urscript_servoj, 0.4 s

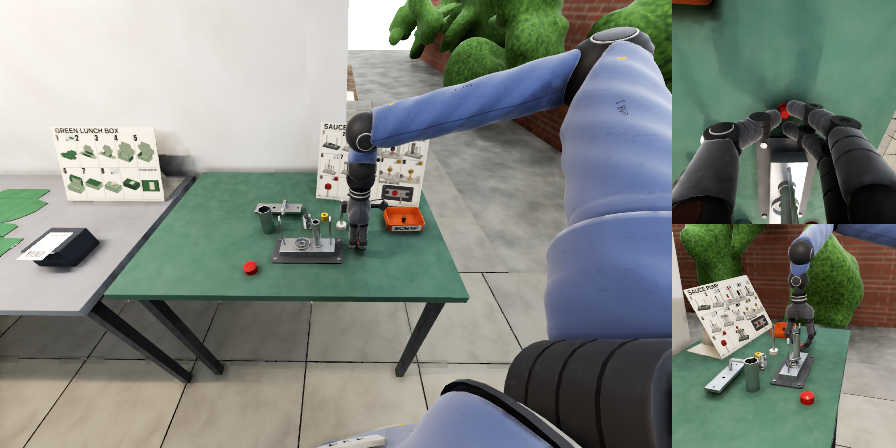R joints 113 50 -121 122 -71 8 0, 625 -293 32, -4 2 -100, -93 37 5, 3, tips 0 -15 176, 15 13 178, -15 9 178. Torso joints 606. Camera 134 -36 608, 69 -26 -67, -36 -93 0
servoj([1.9776, 0.8773, -2.1178, 2.1304, -1.2471, 0.1415, 0.0025])
rq_move(250)
set_thumb([0.000, -0.015, 0.176])
set_index([0.015, 0.013, 0.178])
set_middle([-0.015, 0.009, 0.178])
set_torso([0.606])

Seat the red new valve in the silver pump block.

servoj([1.9880, 0.8788, -2.1103, 2.1350, -1.2570, 0.1530, 0.0063])
rq_move(255)
set_thumb([0.000, -0.009, 0.174])
set_index([0.015, 0.005, 0.176])
set_middle([-0.015, 0.007, 0.176])
